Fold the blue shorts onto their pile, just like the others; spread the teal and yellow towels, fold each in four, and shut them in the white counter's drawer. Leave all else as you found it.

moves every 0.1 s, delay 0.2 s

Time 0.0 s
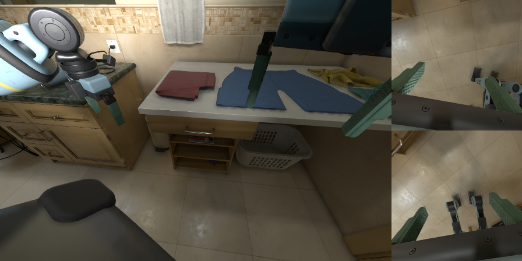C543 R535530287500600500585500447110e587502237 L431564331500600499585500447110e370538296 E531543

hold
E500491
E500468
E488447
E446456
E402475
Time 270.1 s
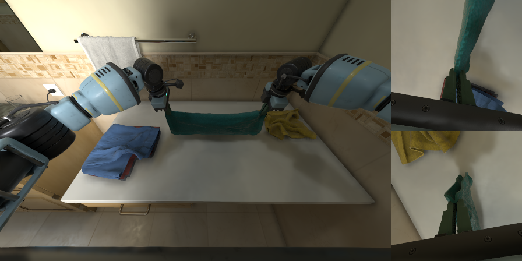C546 R578596368501597525499525403005e610538285 L470596369514596525499525403004e413554297 E500546

hold
hold
hold
hold
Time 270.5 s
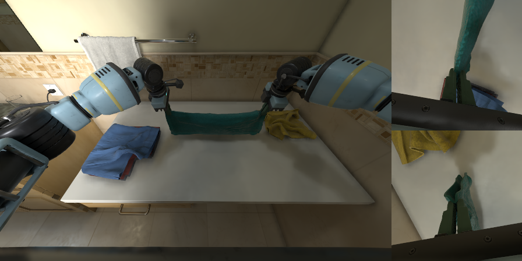C546 R578596368501597525499525403005e610538285 L470596369514596525499525403004e413554297 E500546

hold
hold
hold
hold
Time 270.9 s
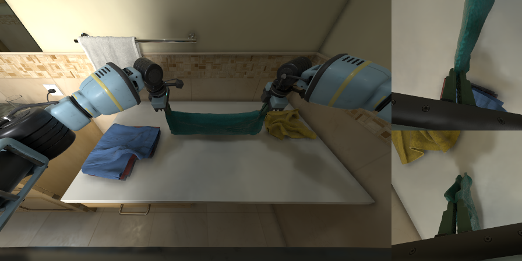C546 R578596368501597525499525403005e610538285 L470596369514596525499525403004e413554297 E500546

R500501500 L500501500
R500505499 L500505499
R501509498501499500500 L500509498501500500500
R501513496502499500500 L499513496502500500500
R501514493502499500500 L499514493503500500500
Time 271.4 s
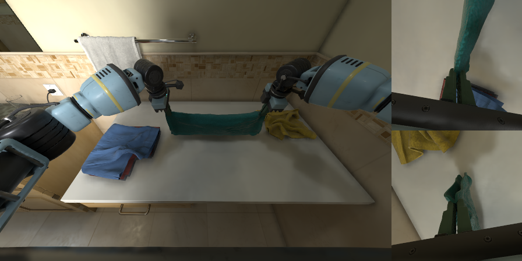C546 R578598368500597526500526403005e611539284 L470598368514596525499526403004e412556297 E500546

R501512489502500500500 L500512488
R500508485502500500500 L500509485502500499500
R500507481502500500500 L500507482502500499500
R500507480502500500500 L500506481502500500500
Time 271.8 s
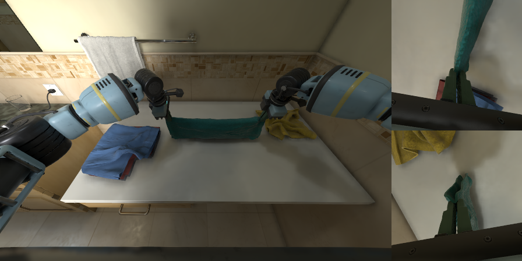C546 R578603363500596529500529404005e615541281 L470603363514595529500529404004e407560294 E500546

R500507481502500500500 L500507481502500500500
R501507482502500501500 L500507482502500500500
R501506482503500501500e513499487 L500507482503500500500e487502493
R500506482503500500500 L500506482503500500500
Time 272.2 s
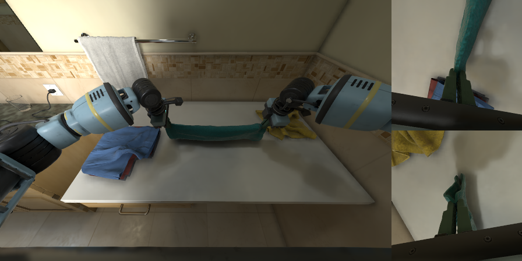C546 R578606355500595532500532405005e622542275 L470606355515594532500532405004e401563291 E500546

R500506482503500500500 L500506482503500500500
R500508482503500500500 L500508482503500500500
R500508483503500500500 L500508483503500500500
R501508483503500500500 L500509484503500500500
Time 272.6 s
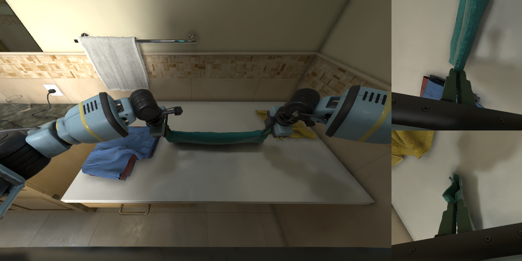C546 R578610347500593536500536407005e627543270 L470610347515592536500536407004e396564288 E500546

R500509484503500500500 L500510485503500500500
R500511485503500500500 L500511485503500500500
R501512485504500500500 L500511485504500500500
R500513485504500500500 L500512485504500501500
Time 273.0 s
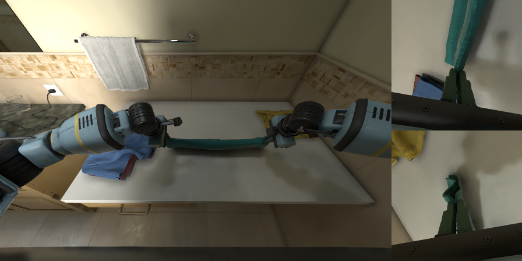C546 R578614340500592540500540408005e631545265 L470614340515590540500541409004e392568285 E500546

R500512486504500500500 L500513486504500501500
R500513486504500500500 L500513487504500500500
R500513486504500500500 L500513487504500500500
R500514487504500500500 L500514486504500500500
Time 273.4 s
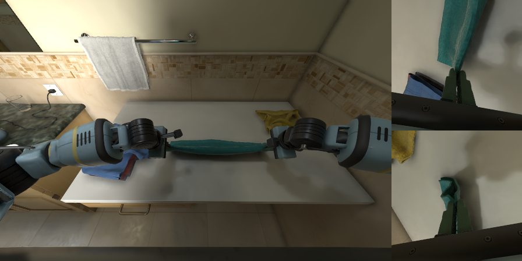C546 R578619333500589546501546411005e634548260 L470619334514588545500546411004e390571282 E500546

R501514488504500500500 L500514487504500500500
R501514488504500500500 L500514488504500500500
R500514488504500500500e504504493 L500515488505500500500
R500515488505500500500 L500515488505500500500
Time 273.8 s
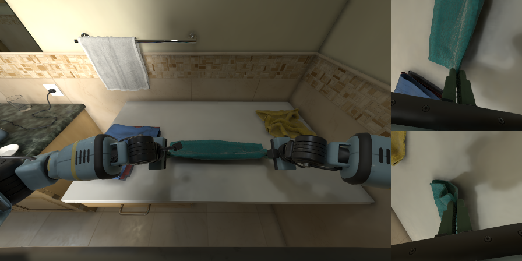C546 R578625328500586551501551414005e636551256 L470625328514585551500551414004e388576278 E500546

R500515488504500500500 L499515489504500500500
R500515489503500501500 L500515489503500500500
R500512491503500500500 L501512491503500500500
R500509494 L501508494e500503498
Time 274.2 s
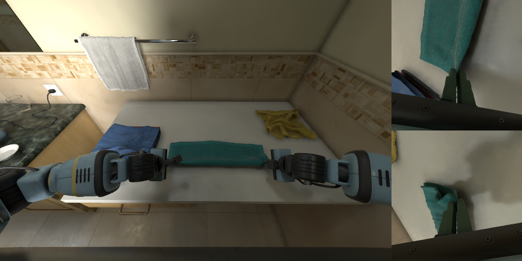C546 R578632323500583556501556417005e637554254 L469632323514582556500556417004e387581275 E500546

R499504497 L500505497
hold
R500500500
hold
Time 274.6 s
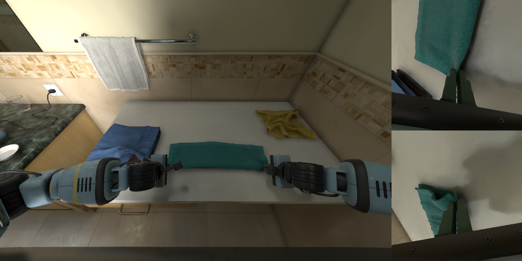C546 R578634321500582557501557418005e637556253 L470635321514581557500557418004e387582274 E500546

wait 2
R500498500500500500513 L500498499500500500513
R500496499500500500526 L500496498500500500527
R500494497 L500494497
R500494495 L500494496
R500494495 L500493495
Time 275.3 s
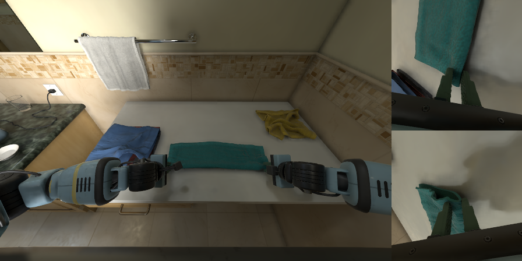C546 R578633321500582557501557418031e637555252 L470633321514581557500557418030e387581274 E500546

R500494494 L500493495
R500495495 L500495496
R500497496 L500497496
hold
